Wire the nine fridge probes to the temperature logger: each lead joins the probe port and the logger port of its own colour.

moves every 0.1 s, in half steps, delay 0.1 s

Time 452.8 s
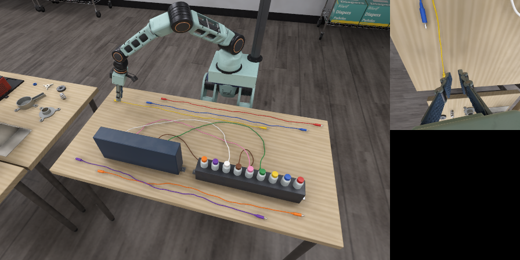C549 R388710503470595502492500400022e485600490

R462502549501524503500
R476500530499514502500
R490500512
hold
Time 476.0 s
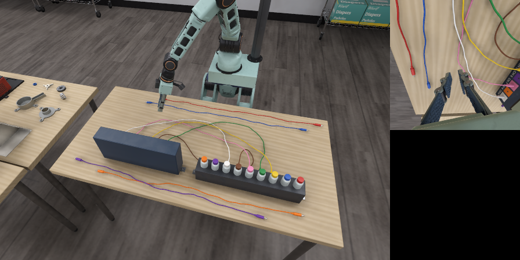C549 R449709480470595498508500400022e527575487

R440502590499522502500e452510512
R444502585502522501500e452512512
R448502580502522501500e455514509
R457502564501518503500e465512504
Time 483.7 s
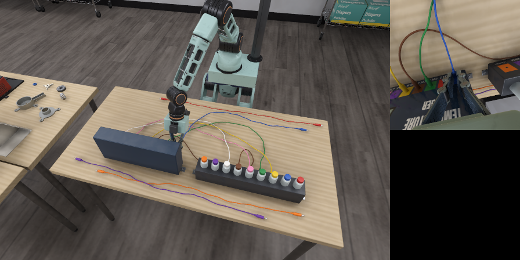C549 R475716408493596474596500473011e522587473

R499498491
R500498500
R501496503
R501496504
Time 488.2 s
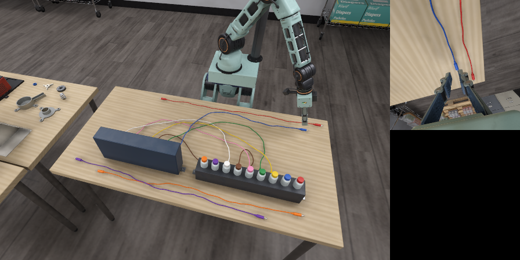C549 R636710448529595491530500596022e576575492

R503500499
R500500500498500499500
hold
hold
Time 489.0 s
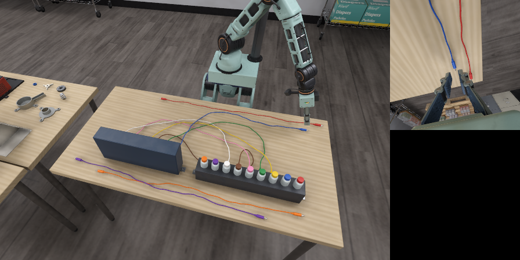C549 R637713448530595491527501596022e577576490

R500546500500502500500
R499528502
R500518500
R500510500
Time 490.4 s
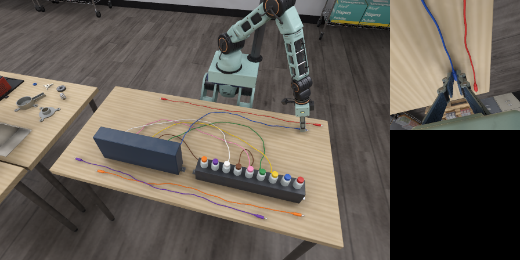C549 R637725448530595492528500596011e581583481

R501492498500502500500
R501476498500508500500
R499456497500516500500
R494440494499526502500
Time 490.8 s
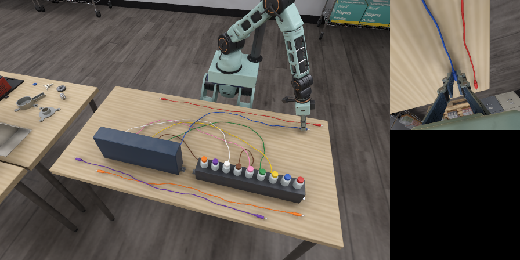C549 R637722448530595490532500595010e580582483

R485436481499534502500
R472442464499538502500
R462458448502538501500
R457476438502538501500
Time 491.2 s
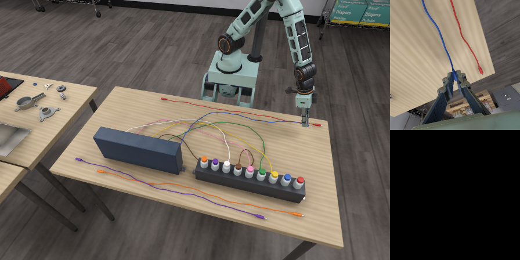C549 R633709442525595483555500583010e581574496

R452488432500540500500
R452496432499538502500
R452500432499538502500e521514494
R452500434499538502500e521516492
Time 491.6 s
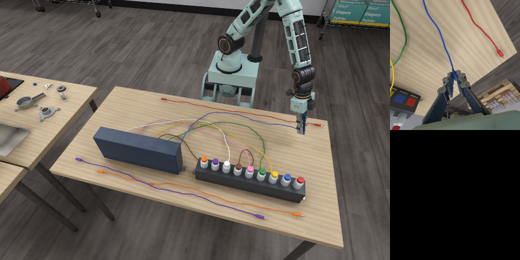C549 R623707427519596478577500564010e581574496

R450498432500540500500e519516487
R452500434500540500500
R452500434499538502500
R452500434499538502500
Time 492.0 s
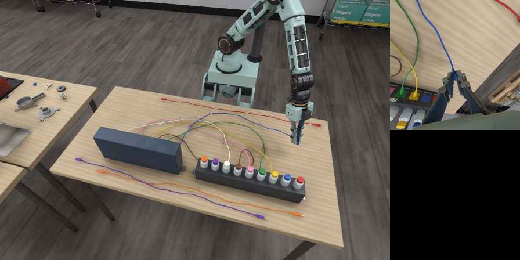C549 R612706413511596473593500538010e585578493

R452502434500538500500
R452506432500540500500
R455510431500538500500
R458518432500538500500
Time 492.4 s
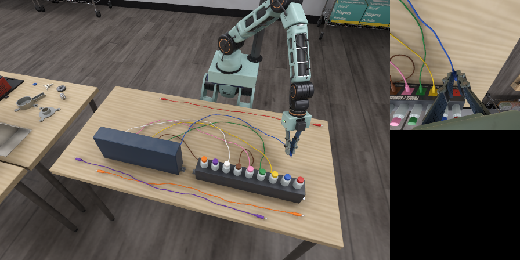C549 R601707398503596472600500509010e589584487

R465526437500538500500
R474532443497536501500
R481532454497530501500
R489528467498522499500
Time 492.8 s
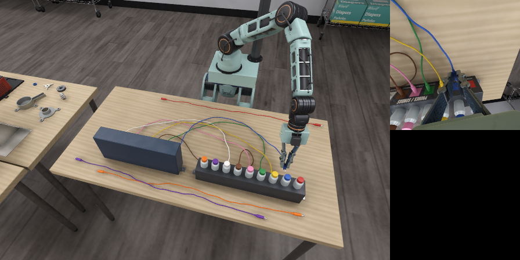C549 R594713385494596473598500482010e594596478

R493518481500514500500
hold
R500500500
hold
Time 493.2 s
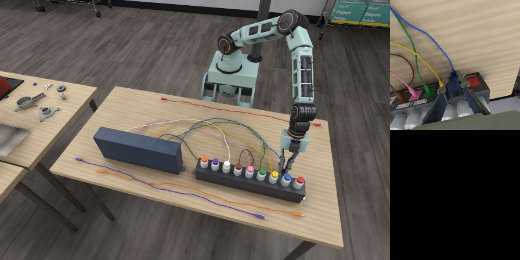C549 R593716381492596473596501473010e596602474

hold
hold
R498500493500502500500
R496498486500504500500
R495498484
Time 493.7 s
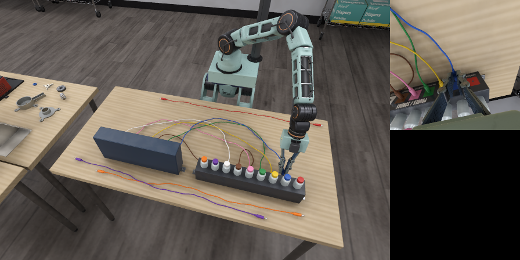C549 R593716380492596473596501472010e596602474

R495498488
R497500491
R499502491
R498500493
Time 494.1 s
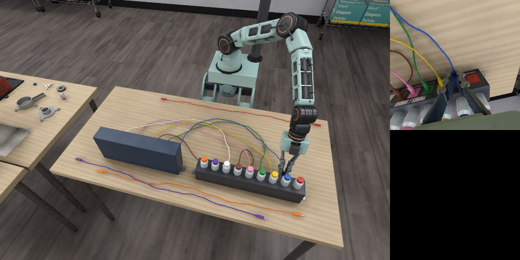C549 R592716378492596474596501471010e596604472

hold
R499498496498500499500
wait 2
R497500489
R495500482
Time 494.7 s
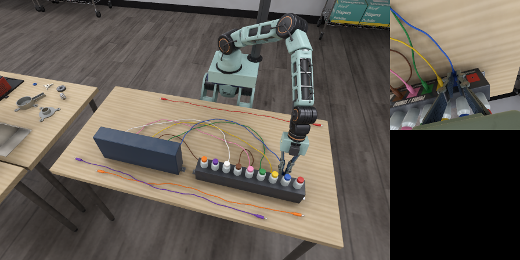C549 R592716377492596473596500471010e595604472

R493500477
R492500472
R493500475
hold
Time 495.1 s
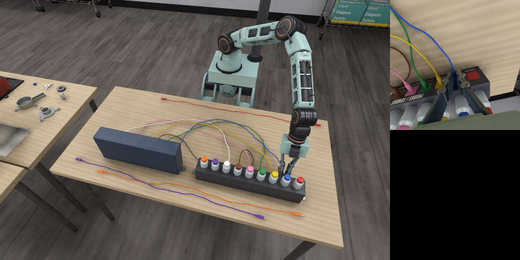C549 R591716375492596475596501471011e594606469

R499498491
R500498500
R501498503
R501498504
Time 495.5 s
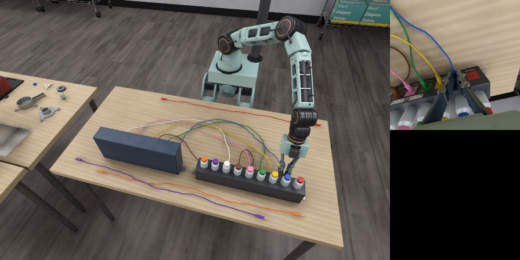C549 R591716375492596474596500471010e594606470

hold
hold
hold
R501498503500500500511
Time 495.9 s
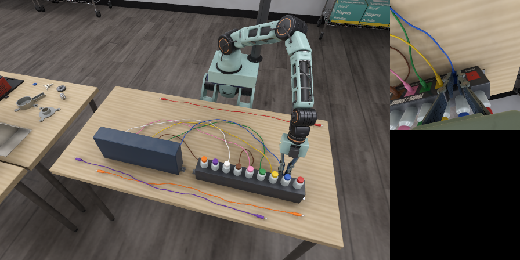C549 R591716375492596473596500471010e595605470

hold
R501498503
hold
R501492504e505498506
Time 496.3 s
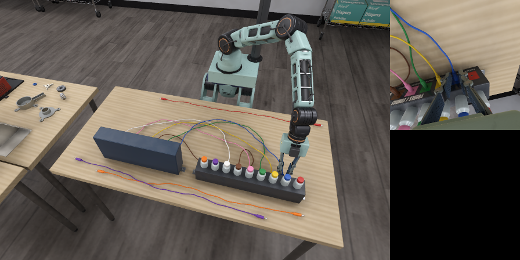C549 R592716375492596473596500472022e595605471

R503478511500496500500e502484513
R512466523500486500500e497464524
R524458537500474500500e493450536
R538464552500468500500
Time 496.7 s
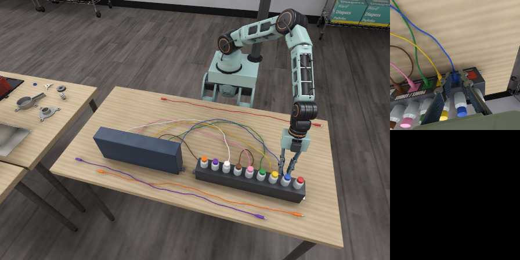C549 R593711379494596472598500479022e595601474

R548480561500466500500
R553494565500464500500
R557500566500464500500
R557502564500466500500
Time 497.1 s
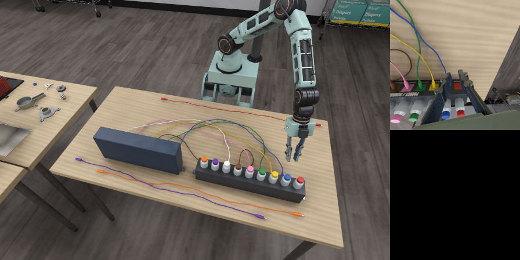C549 R604707392502596471600500505022e593590483

R557504564502464501500
R557504564502464501500
R555504564500466500500
R557504566500464500500
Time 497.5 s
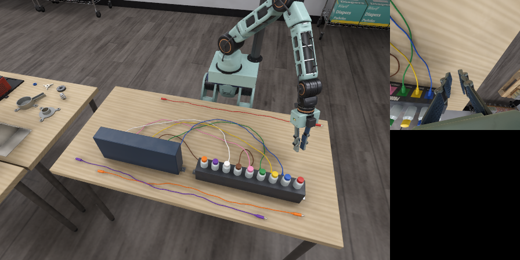C549 R616707406509596472595500531022e591584489

R557502566500464500500
R557504564500464500500
R557504564500464500500
R555504564501464498500
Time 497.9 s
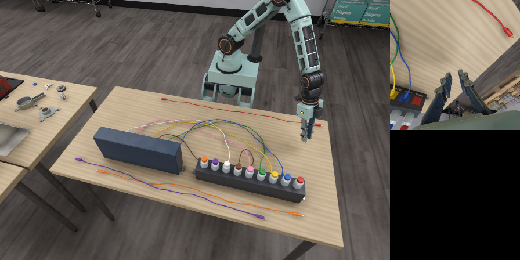C549 R629708421516595475583501556022e590580494

R557502566501464498500
R555504566500464500500
R557504566500464500500e507498513
R557504564501464498500
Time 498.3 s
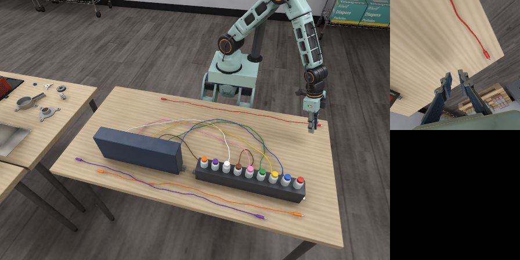C549 R641709435523595480564501576022e589578496

R557502564501464498500
R552502561501466498500
R549502557500464500500
R540502546500468500500
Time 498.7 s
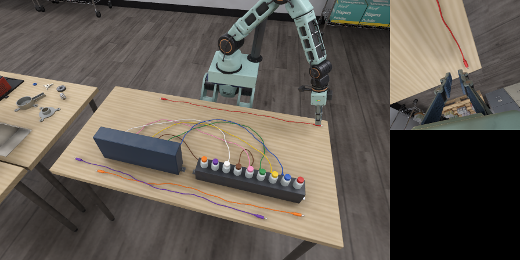C549 R653710449528595487542501591022e590578498

R530502537501478498500
R518502522503486499500
R508502509
hold
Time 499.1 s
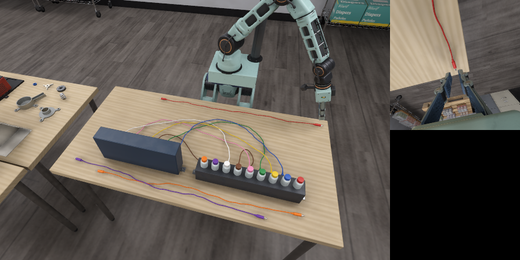C549 R659710456530595492527500596022e591579498

hold
hold
hold
R499538502
R499572502500502500500
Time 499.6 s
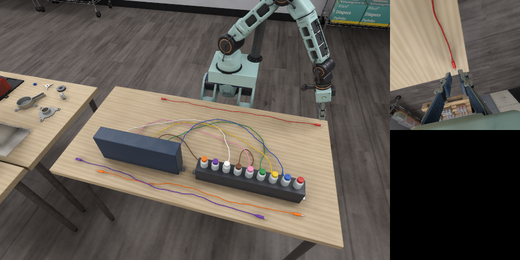C549 R659711456530595492527500596022e591579497

R500570500
R500544500
R499526502
R500518500
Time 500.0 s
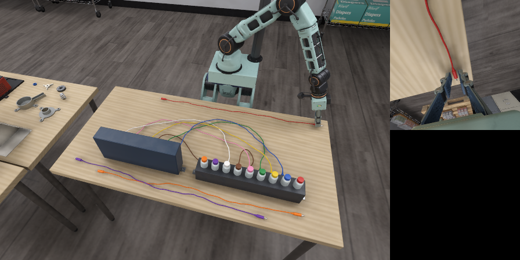C549 R659724456530595492528500596022e595586491

R500510500
hold
hold
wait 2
R500506500500500500490
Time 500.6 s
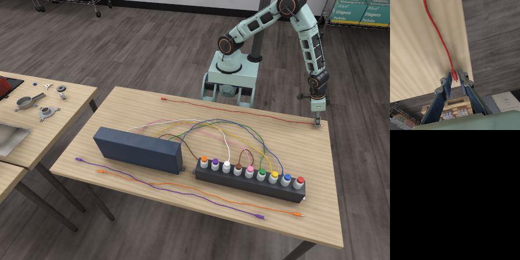C549 R659725456530595492528500596022e596587490

R500506500500500500490
R500506500500500500490
R500504500500500500487
hold
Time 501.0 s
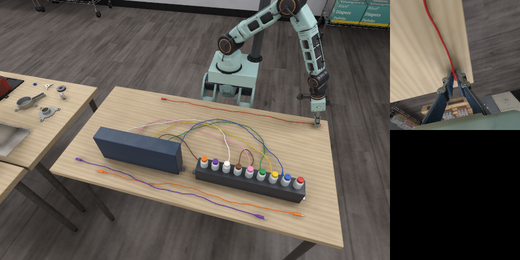C549 R659725456530595491528500596012e596587490

hold
hold
hold
R500492500500502500500
R500474500500508500500
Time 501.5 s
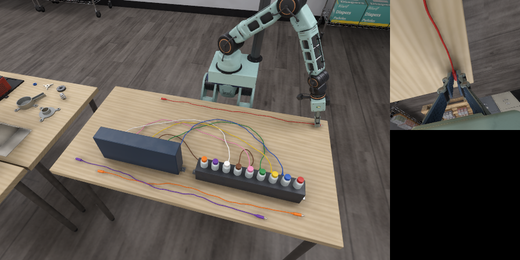C549 R659725456530595491528500596010e596587490

R495448494500516500500
R492430487499526502500
R478430470501534503500
R464444449501538503500
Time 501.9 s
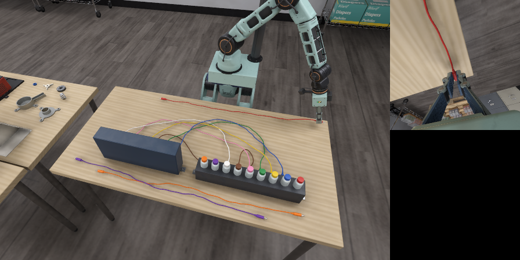C549 R658716455529595488539500592010e594581498

R452464432500540500500e492486518
R446482426500540500500e498496506
R442494425499538502500
R441498423499538502500
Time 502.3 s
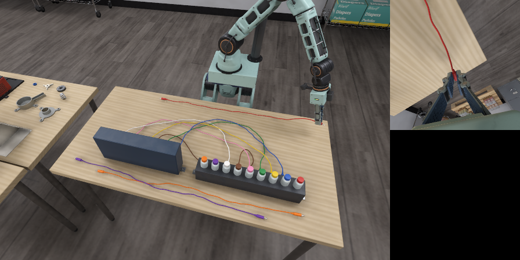C549 R648707442524595481564499577010e592578502

R443500421500540500500
R442500423500540500500
R441500423499538502500
R442498423499538502500
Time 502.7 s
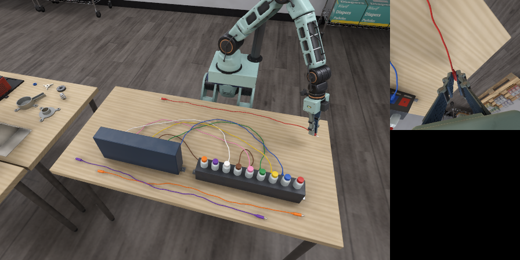C549 R635707425517596476584499554010e593580498

R442500423500538500500
R442500423500540500500
R442500423500540500500e519532474
R444502424499538502500
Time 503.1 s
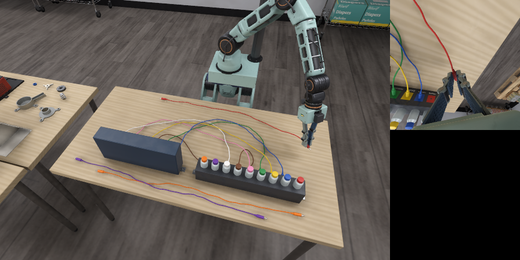C549 R623706408508596473596500528010e595585492

R446508424499538502500
R447514422500538500500
R455524425498538499500
R467534433498536499500
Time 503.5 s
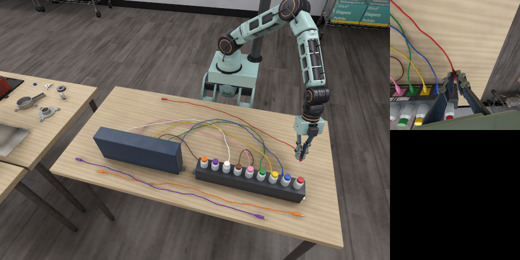C549 R611708391499596472600500498010e599594484

R477536447498532499500
R487530462500522500500
R493520477500512500500
R499508491498506499500
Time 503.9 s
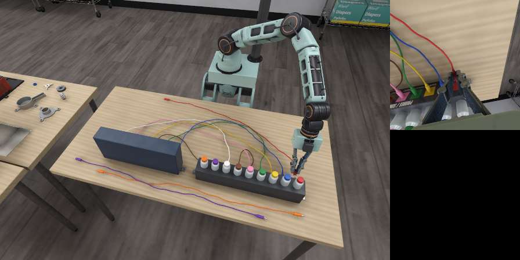C549 R605715379493596473597500476010e601607475

hold
hold
hold
hold
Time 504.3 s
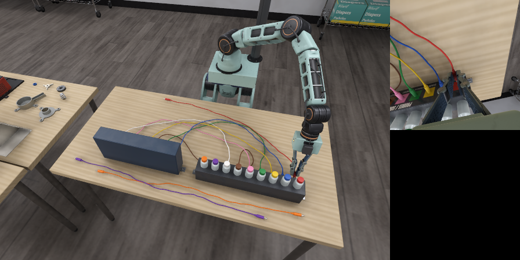C549 R605716378492596473596500473010e602608474

R498498493
R494498486500502500500
R494500486
R495500488500502500500
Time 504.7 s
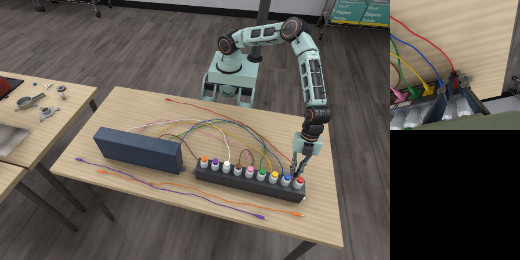C549 R604716376492596473596500472010e601609473

R499498491
R499498491
R498500493
hold
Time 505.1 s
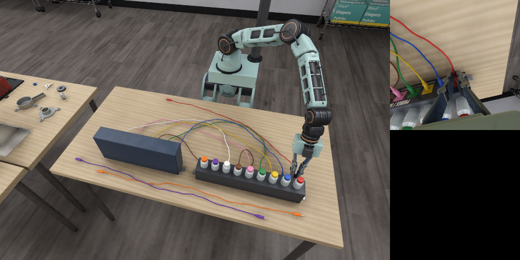C549 R604716374492596473596500471010e600610472

hold
R497500491
R495500482
R493500475
R492500472
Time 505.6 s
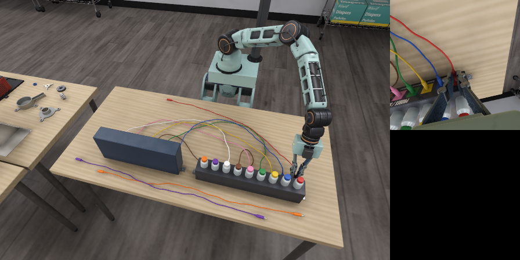C549 R603716373492596474596500471010e600612470

R491500474
R494498479
R498496493
R501496503
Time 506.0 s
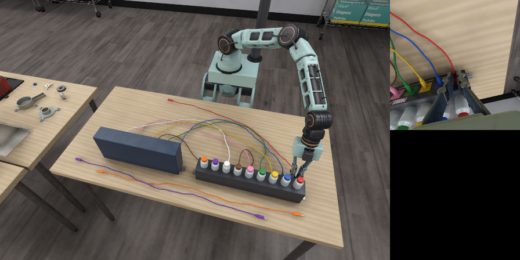C549 R603716371492597475596500472010e599613468

R503496505
R503496505
hold
hold
